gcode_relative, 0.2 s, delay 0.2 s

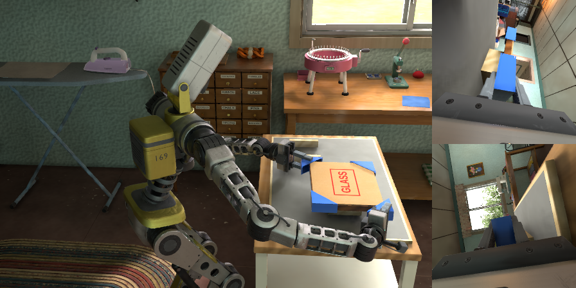R 479 -566 85, 86 50 -1, 1 -3 -100, 32. L 458 -191 84, 42 -91 -3, 0 -3 100, 33. Base. Camera -549 -1499 975, 39 81 -44, 89 -45 -3

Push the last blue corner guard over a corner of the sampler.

T1 G91 G1 X3.3 Y12.9 Z-0.2 A0.0 B0.0 C0.0 S0.0
T2 G91 G1 X3.1 Y-12.1 Z-0.2 A0.0 B0.0 C0.0 S22.6
